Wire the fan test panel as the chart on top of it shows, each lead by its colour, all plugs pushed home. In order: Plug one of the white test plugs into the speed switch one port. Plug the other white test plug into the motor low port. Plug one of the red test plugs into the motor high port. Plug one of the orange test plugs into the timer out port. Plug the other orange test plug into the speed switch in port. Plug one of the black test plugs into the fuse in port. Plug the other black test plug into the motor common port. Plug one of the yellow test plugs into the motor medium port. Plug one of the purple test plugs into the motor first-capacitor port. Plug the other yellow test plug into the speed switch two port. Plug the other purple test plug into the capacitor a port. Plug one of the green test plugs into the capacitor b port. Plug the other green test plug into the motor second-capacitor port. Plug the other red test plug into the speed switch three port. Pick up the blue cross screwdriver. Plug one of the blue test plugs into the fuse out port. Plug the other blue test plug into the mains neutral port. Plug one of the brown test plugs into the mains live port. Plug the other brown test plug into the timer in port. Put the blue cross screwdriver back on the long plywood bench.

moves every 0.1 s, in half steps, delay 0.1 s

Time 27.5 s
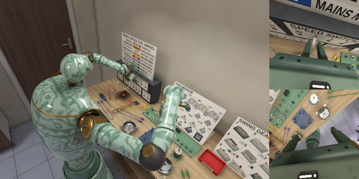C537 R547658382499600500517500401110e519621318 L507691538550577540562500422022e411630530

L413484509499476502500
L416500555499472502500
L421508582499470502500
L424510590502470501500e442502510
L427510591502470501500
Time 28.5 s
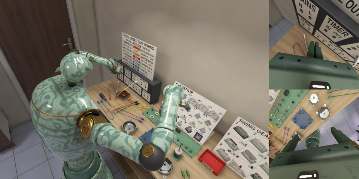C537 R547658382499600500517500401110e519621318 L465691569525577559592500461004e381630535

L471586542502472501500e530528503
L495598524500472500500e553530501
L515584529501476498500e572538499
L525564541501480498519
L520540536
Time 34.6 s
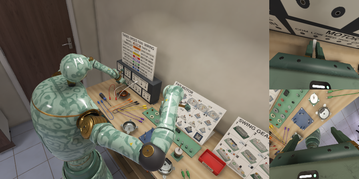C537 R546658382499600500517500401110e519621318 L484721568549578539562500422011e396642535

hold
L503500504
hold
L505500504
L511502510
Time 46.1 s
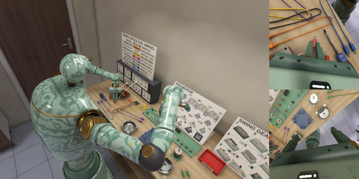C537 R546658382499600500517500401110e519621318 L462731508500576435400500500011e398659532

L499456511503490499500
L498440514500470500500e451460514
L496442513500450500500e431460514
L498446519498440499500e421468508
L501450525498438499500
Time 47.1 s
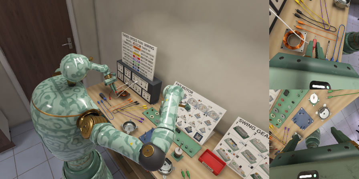C537 R547658382499600500517500401110e519621318 L463709520547577457432500427011e369645535

L525486545500436500500e487480498
L531498542500438500500e510478503
L535506539500438500500e524482505
L536512535499438502500e537494507
L538516532501438503500
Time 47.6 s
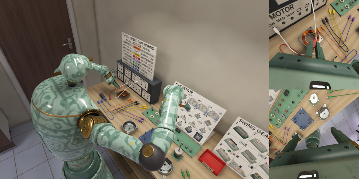C537 R547658382499600500517500401110e519621318 L470707532564577490485500401011e367640534

L539520530502436501500
L542520529501436498500
L542522529500436500500
L540526528502438501500
L542532527502456501500
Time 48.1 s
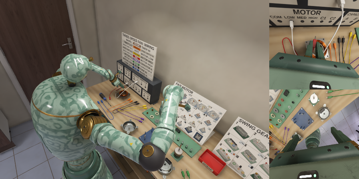C537 R547658382499600500517500401110e519621318 L481712540558577527543499410011e382644536

L544534528502476501500
L535522524502488501500
L524506518
L514500511
L506500505
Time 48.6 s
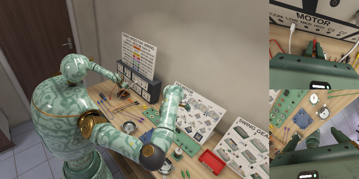C537 R547658382499600500517500401110e519621318 L492718547550576540563500422011e397649534

hold
L500500500
hold
hold
L515512505501500498500
L529520509502500496500e531510491
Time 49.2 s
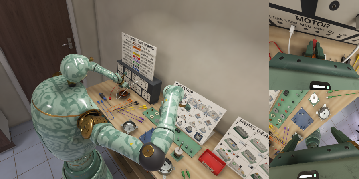C537 R547658382499600500517500401110e519621318 L493718548550576540563500422011e398650534

L528514511
L521502512
L514498511
L515498514
L516498517
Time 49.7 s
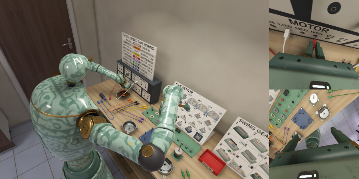C537 R546658382500600500517500402110e519621318 L498721550551576540562500422011e404651532

hold
hold
hold
L502498505
L491498496
L486502489
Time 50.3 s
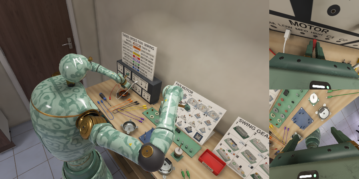C537 R546658382499600500517500401110e519621318 L498721550551576540562500422011e404651532

hold
L495498497
hold
hold
hold
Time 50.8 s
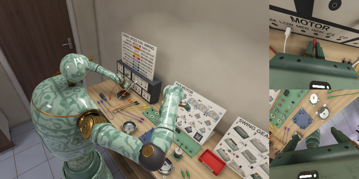C537 R547658382499600500517500401110e519621318 L496721549551575541562500422011e402651533

hold
hold
L502498501497500505500
L505498504493500510500
L510496507494500508500
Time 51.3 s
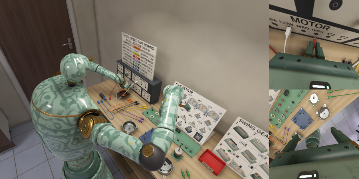C537 R547658382499600500517500401110e519621318 L496721549550577540563500422011e402651533

L514496509
L514498511
L519498516
hold
hold
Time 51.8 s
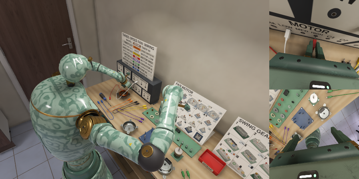C537 R546657382500600500517501402110e519621318 L498721550546581537562500422011e406650532

hold
L507502508
hold
hold
L511504510500500500500
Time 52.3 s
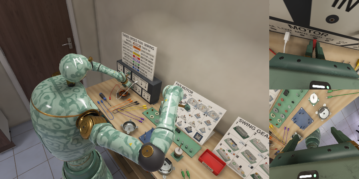C537 R546658382500600500517500401110e519621318 L499720551547580538563500422011e407650532

L516504512498500504500
L519504516e519494493
L521506517
L520506518502500496500
L518504518
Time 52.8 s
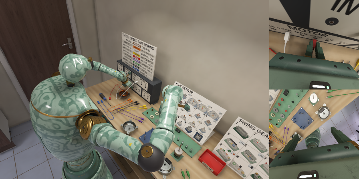C537 R546657382500600500517501402110e519621318 L499720551544582536562500422011e409649531

L512502512
L506500505
L506498505
hold
hold
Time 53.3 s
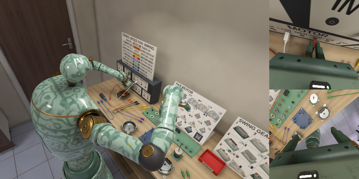C537 R547658382499600500517500401110e519621318 L500720551545582536562500422011e408649531

L505496504499500502500
L504496502495500506500
L510498507
L516500512
L519502516
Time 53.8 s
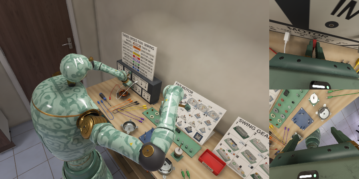C537 R546658382500600500517500401110e519621318 L500720551542584534562500422011e409648531

L521502517
L520502518
L519502516
L512500512
L505496507
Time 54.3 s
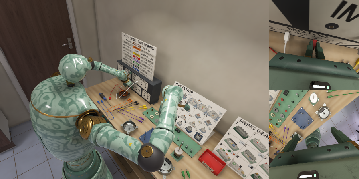C537 R546657382500600500517501402110e519621318 L500720551541585533562500422011e410648530

L506496505
hold
hold
hold
L505498504510500489500
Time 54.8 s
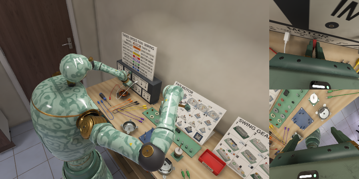C537 R546658382499600500517500401110e519621318 L500720551542585534562500422011e410648531

L503500504515500483500
L508500506509500486500
L514500511
L517502515502500496500
L517504515
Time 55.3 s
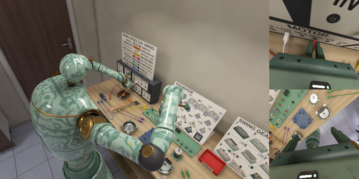C537 R546658382500600500517500401110e519621318 L500721552548579538562500422011e407650531

hold
hold
L506500505
L498498499e496492503
L498496499e496492503
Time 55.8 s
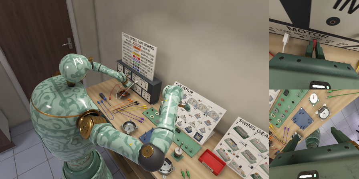C537 R546658382500600500517500401110e519621318 L501721552548579538562500422011e408650531

hold
hold
hold
L500498500501500498511
L496494498
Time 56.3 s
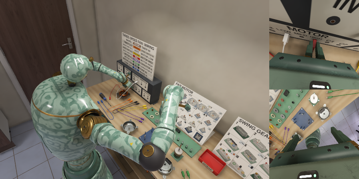C537 R547658382499600500517500401110e519621318 L501721552549578539562500422011e407649532

L486474489
L471452477500500500485
L461430470
L458414467502500501500
L460410459
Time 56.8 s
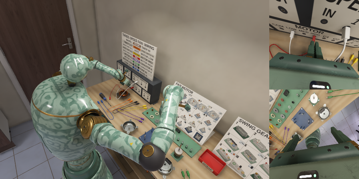C537 R547658382499600500517500401110e519621318 L494709547549578539562500422004e400644534

L463418447e467452504
L474446425e491464500
L482478405500500500500e515480496
L490510395
L497532401
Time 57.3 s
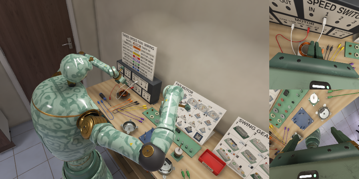C537 R547658382499600500517500401110e519621318 L488694530550577540562500422004e395635535

L499562424
L502584454500498500500
L512588488
L523576513500500500519e522542491
L524550520e517524493
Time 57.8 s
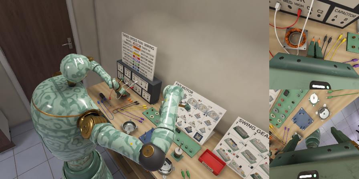C537 R547658382499600500517500401110e519621318 L489711514549577540563500423004e407644532

L519526516e512512494
L511512510
L505504504
L502500501
hold
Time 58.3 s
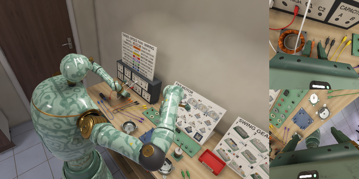C537 R547658382499600500517500401110e519621318 L493719518550577540563500422023e410648531

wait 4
L497498501
hold
hold
hold
L501532498
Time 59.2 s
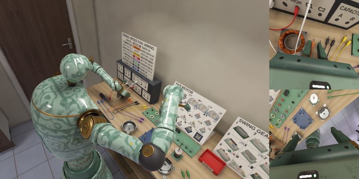C537 R547658382499600500517500401110e519621318 L493719518550577540563500422023e409648531

L503562499
L502560501
L500538500501500498500
L498518499
L498506499
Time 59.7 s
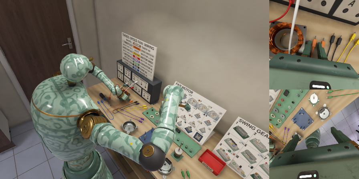C537 R547658382499600500517500401110e519621318 L494731518550577541563500422023e411655529

hold
hold
L500500500500500500478
hold
hold
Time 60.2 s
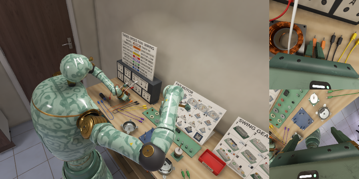C537 R547658382499600500517500401110e519621318 L494731518550577541563500422011e411656529

hold
L498486499e501484503
L498460499
L498432499
L500412500
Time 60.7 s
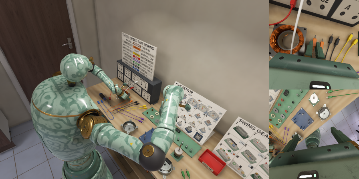C537 R547658382499600500517500401110e519621318 L494725518550577540563500422011e411653530

L498402504e486438511
L497400505
L490404517
L477414538
L464436560
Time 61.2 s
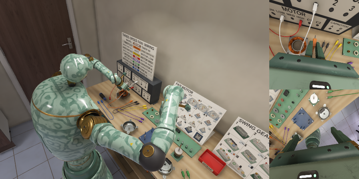C537 R547658382499600500517500401110e519621318 L492700520550577540563500422011e406638532

L455462576500502500500
L451480583e420494510
L449488587e424500506
L453492588e430504502
L457494590e438506499
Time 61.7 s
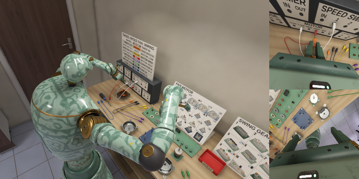C537 R547658382499600500517500401110e519621318 L479692542550577540562500422011e385634536

L474496585e465506499
L504502575e500502500
L524504556
L525502532
L518500513
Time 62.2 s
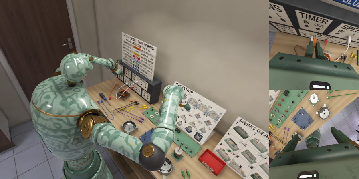C537 R547658382499600500517500401110e519621318 L477692561550577539562500422011e379635536

L512498508
hold
hold
hold
hold
L512512503
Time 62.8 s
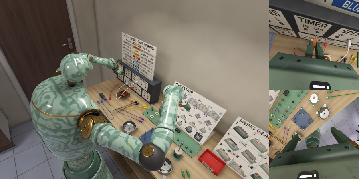C537 R547658382499600500517500401110e519621318 L480692563550577540562500422011e382636536

L525524508501500498500
L524518509
L517504510
L514498511
L515498514
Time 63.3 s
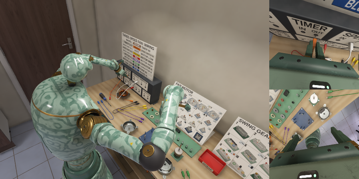C537 R547658382499600500517500401110e519621318 L485696565551576540562500422011e387637536

hold
L505500507
hold
hold
L509502509
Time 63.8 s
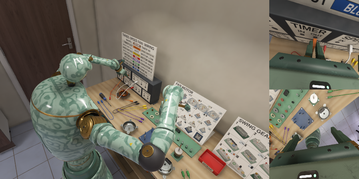C537 R546658382499600500517500401110e519621318 L486695566550577540562500422011e389637536

L515502514499498502500
L517504515
L515506514
hold
hold
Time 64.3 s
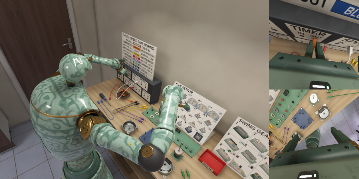C537 R546658382500600501517501402110e519621318 L487695567549578539562500422011e391637535

L505502507
L501500503
L499500502
hold
L502500501
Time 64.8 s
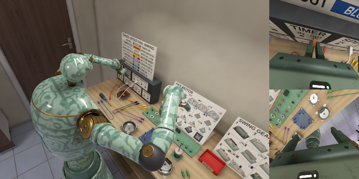C537 R547658382499600500517500401110e519621318 L487695567549577539562500422011e390637536

hold
L502500501501500498511
L500500500
L496496498
L484476488
L471460477500502500485
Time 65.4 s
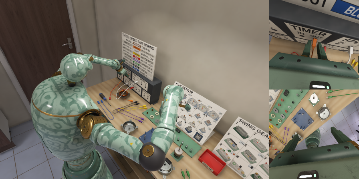C537 R547658382499600500517500401110e519621318 L487695567550577540563500422022e390638536

L456456463499510502500
L449462449499518502500e436480498
L469482432498526504500
L494502420498530504500
L516512417498534504500
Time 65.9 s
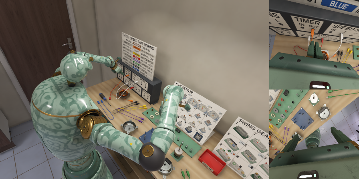C537 R547658382499600500517500401110e519621318 L478686558553577535555500416004e377633535

L526518417498536504500
L531518417498534504500
L533516418498534504500
L532518420498534504500
L530526423498534504500e543502498
